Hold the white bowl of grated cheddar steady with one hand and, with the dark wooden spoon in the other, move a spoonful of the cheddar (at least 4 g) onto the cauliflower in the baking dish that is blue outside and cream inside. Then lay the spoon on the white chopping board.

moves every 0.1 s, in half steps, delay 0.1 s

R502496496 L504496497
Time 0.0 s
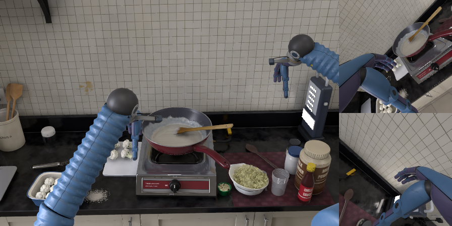C532 R607682581500600500500500600116t515473639i523611642m506611642r489611637e698675486 L468684495500600500500500400116t515527639i523389642m506389642r490388637e413708394

R502490496 L502492496
R503480495e489482499 L502482496e502496505
R503466495502500501500e492468494 L503468495502500501500e503488508
R503452495e490456493 L503456495e503480511
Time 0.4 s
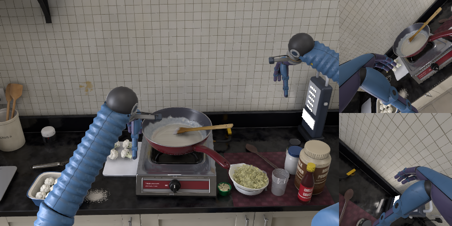C532 R607679581500600500500500600116t515473639i523611642m506611642r489611637e698674486 L468682495500600500500500400116t515527639i523389642m506389642r490388637e413707394

R503450495e486452493 L503450495e505472512
R502448496e483450493 L504448497e504468513
R504456497e484458496 L504454497e505472512
R504464500e488462498 L503460499e503472506
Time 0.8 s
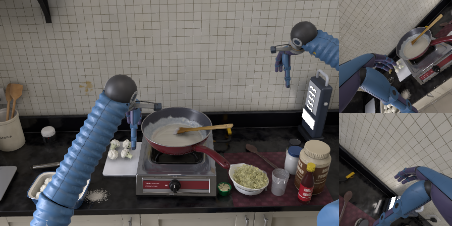C532 R607669580500600500499500600116t515473639i523611642m506611642r489611637e697662483 L468672494500600501500501400116t515527639i523389642m506389642r490388637e414701397

R503458499e487456495 L503456499e503466504
R502456496e487458495 L504456497e504466502
R502460496e488462498 L502458496e504470502
R504456497e486458497 L503454499e503466504
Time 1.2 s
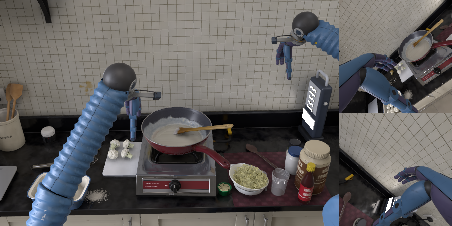C532 R607660580500600500500500600116t515473639i523611642m506611642r489611637e696653481 L468664494500600501500501400116t515527639i523389642m506389642r490388637e414694398

R503458499e486460497 L503458499e503468504
R504462497e487466500 L504460497e503472504
R503464499e487466500 L503462499e502472501
R503462499e487462500 L503460499e502468501
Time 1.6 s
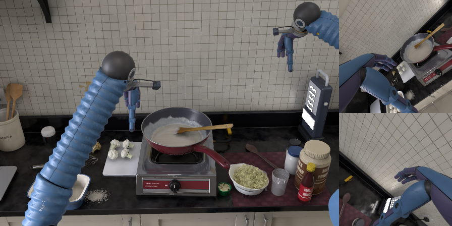C532 R607654581500600500500500600116t515473639i523611642m506611642r489611637e696644480 L468656494500600500500500400116t515527639i523389642m506389642r490388637e415687399

R502462496e487462500 L504460497e502468501
R502458496e487460500 L504458497e503470504
R504458497e487460500 L503456499e503468506
R503460499e487460500 L503458499e503470506
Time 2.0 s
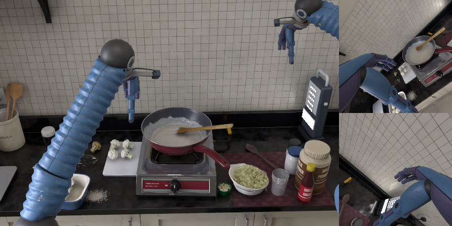C532 R607646581500600500500500600116t515473639i523611642m506611642r489611637e695635479 L468648494500600501500501400116t515527639i523389642m506389642r490388637e416680400

R503462499e486464502 L503460499e503470504
R503462499500500500500e486464502 L503462499e503472504
R504464497e487464502 L504462497e503474506
R504470497e490466502 L504466497e503474504
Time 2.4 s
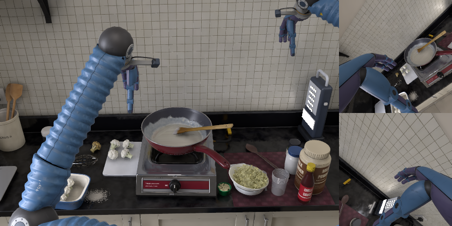C532 R607637581500600500500500600116t515473639i523611642m506611642r489611637e695626478 L468640495500600500500500400116t515527639i523389642m506389642r490388637e416673401

R504478497e492472503 L503476499e501480498
Re490488506 Le504494500
hold
hold
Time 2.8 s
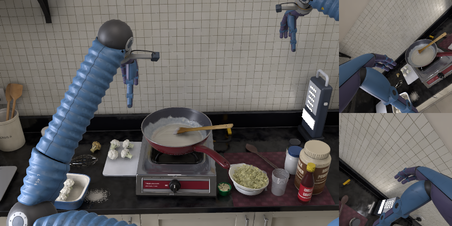C532 R607634581500600500500500600116t515473639i523611642m506611642r489611637e695620478 L468636495500600500500500400116t515527639i523389642m506389642r490388637e416669401

hold
R502492496 L503492495500500500500
L503492495
Rt499507502i500492501m500487501r500489501
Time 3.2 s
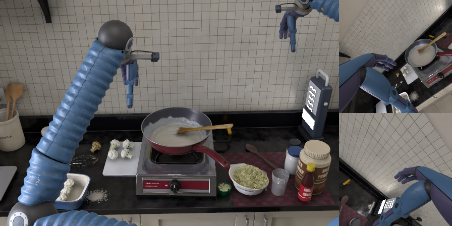C532 R607634581500600500500500600116t515473639i523611642m506611642r489611637e695621478 L468637495500600500500500400116t515527639i523389642m506389642r490388637e416669401

Rt497504501i502486503r499487502
Rt497504501i505486503m501487501r498487502
Rt498504501i504486501m501487499r496487501
Rt499503501i503486500m499487499r496487500
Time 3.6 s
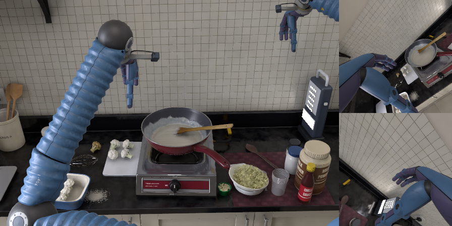C532 R607634581500600500500500600103t512478640i527597645m507597643r488598639e695621478 L468636495500600500500500400116t515527639i523389642m506389642r490388637e416669401

Rt500503501i500486500m499487498r498487500
Rt500503502i499487500m499487498r500487499
Ri498487498m500488497r501487498
Rt501503501i498487498m500488497r501487498
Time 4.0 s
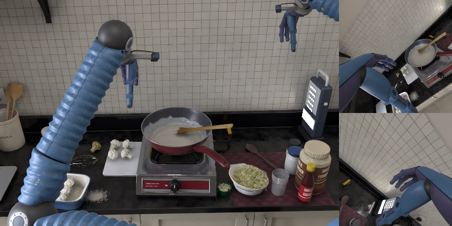C532 R607634581500600500500500600082t512482642i527579645m506579641r485580639e695621478 L468636495500600500500500400116t515527639i523389642m506389642r490388637e416669401

Rt501504500i498487498m500488496r501488497
Rt501505500i498488497m500488496r501488497
Rt501506500i498488496m500489495r501488496
Rt501510501i498488496m500489495r502489496
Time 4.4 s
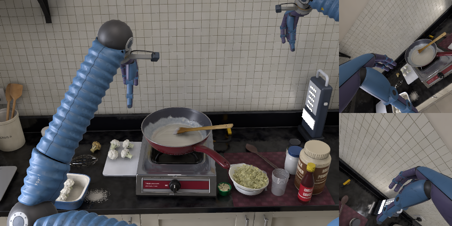C532 R607634581500600500500500600064t513485642i525564642m506566636r487566636e695620478 L468636495500600500500500400116t515527639i523389642m506389642r490388637e416669401

Rt501511500i498488495m499489494r502489495
Rt501511501i498489495m499490494r501489495
R505494496t501509500i498489494m500490493r501490494
R505492494t501505501i498489494m500491493r501490494
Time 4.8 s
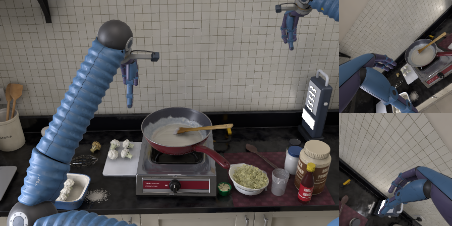C532 R607634581500600500500500600035t514499643i522548635m505550628r488550629e695620478 L468636495500600500500500400116t515527639i523389642m506389642r490388637e416669401

R505492494i498490493m500491492r501490493
Ri498490493m500492492r501491493
Ri498490493m500492492r501491493
Ri498491492m500493492r501492492
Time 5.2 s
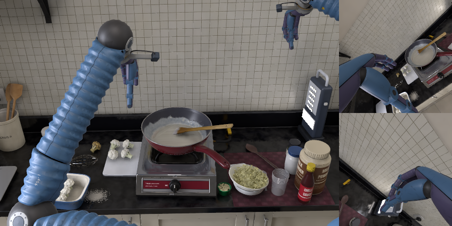C532 R607633581500600500500500600019t515503643i519534626m505539618r490538620e696620478 L468636495500600500500500400116t515527639i523389642m506389642r490388637e416669401

Ri498491492m500493492r501492492
R501502498i499494493m500494492r501493492 Lt500497501i500503500m500503500r500503500
R498514499498502504500i499494493m500494491r501493492 Lt500494502i500507500m500507500r500507500
R493532501495506504500m500495491r501494491 Lt500492502i500510500m500510500r500510500
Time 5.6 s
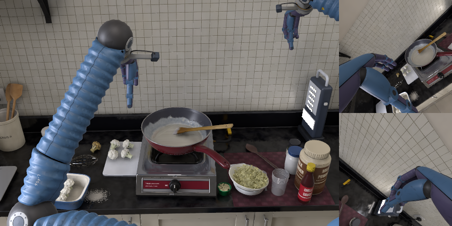C532 R607634581500600500500500600013t515501643i518528621m505530608r491528610e696620478 L468636495500600500500500400116t515525639i523391642m506391642r490390637e416669401

R488554505495508506500i499495494m500495491r500494491 Lt500490501i500510500m500511500r500510500
R482574509493512510500i499495494m500495492r500495491 Lt500491503i500510500m500511500r500510500
R479592509491514513500r500497493 Lt500492502i500510500m500511500r500511500
R475602509491514513500r500499494 Lt500489500i500511500m500510500r500511500
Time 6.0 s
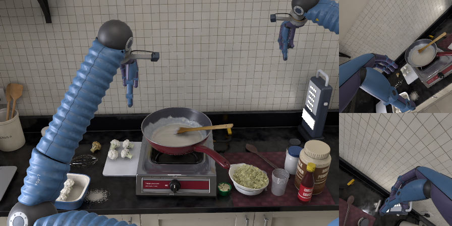C532 R603647582494600495507505600011t515500643i518528620m505524597r492521599e695626480 L468636495500600500500500400095t515514642i523404642m506405642r490403637e416669401

R474606511491516513500r500500495 Lt500488500i500511500m500510500r500511500
R474606511491516513500m500500499r500500496 Lt499496499i500511500m500511500r500511500
R477606510490516515500r500501496 Lt499497500i500511500m500511500r500511500
R477606510490516515500 Lt500496498i500511500m500511500r500511500
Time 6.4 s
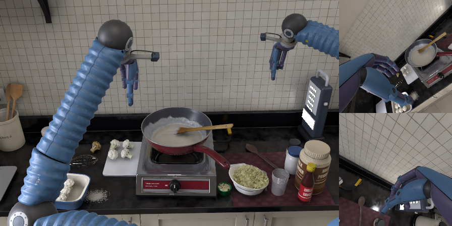C532 R596671585483598489517513598010t515500643i518528620m505523596r492520592e693638484 L468636495500600500500500400073t515507645i523418642m506418642r490417637e416669401

R476604512491514513500 Lt501492499i500511500m500511500r500511500
R477604513492514511500r500500499 Lt500493501i500510500m500510500r500510500
R481606515494512512500 Lt500492501i500505500m500505500r500505500
R486606518494510511500 Lt500491501i500504500m500504500r500503500
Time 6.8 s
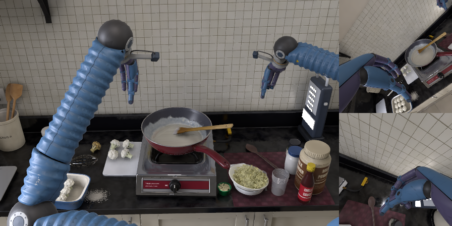C532 R590694588473595485526522594010t515500643i518528620m505523596r492521590e689651487 L468636495500600500500500400052t515498643i523431642m506431642r490431637e416669401

R490606520495510509500 Lt500489501
R492604520496508507500 Lt500493501i500501500m500501500
R492602520497506505500 Lt500494501i500504499m500502499
R494598520497506505500 Lt500499500i500499500m501500500
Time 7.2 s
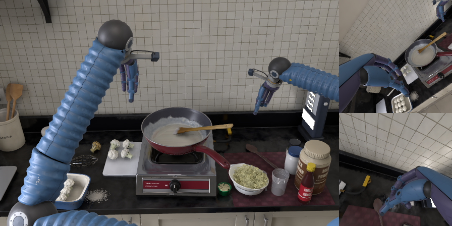C532 R587717593466593483530528591010t515500643i518528620m505523596r492521590e685664488 L468636495500600500500500400038t515487644i523434642m506434642r490433637e416669401

R494590515498506504500 Lt500497500i500499500m500499500
R494582511499504502500 Lt500496500i500501500m500501500
R495574509 Lt500500499i500499500m499500500
R499564506 Lt500499500i500501500
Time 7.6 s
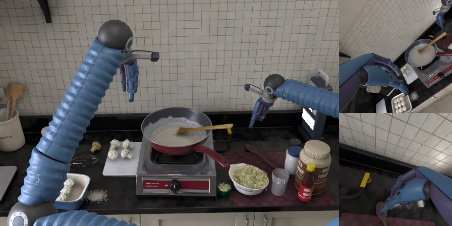C532 R586736596464592482532530590010t515500643i518528620m505523596r492521590e679674489 L468636495500600500500500400034t515484645i523435642m506434642r490433637e416669401

R498554504 Li500499500m500499500
R499542502
R500528500
R500512500
